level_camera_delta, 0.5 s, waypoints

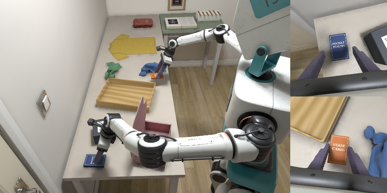R 57 899 1252, -41 91 -3, -8 -1 100, 55. L -261 904 615, -41 91 2, 5 0 100, 84. Base. Camera 988, -2 66 75, 100 3 0

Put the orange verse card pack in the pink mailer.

R510463311499501500496 L500500500 B500500500
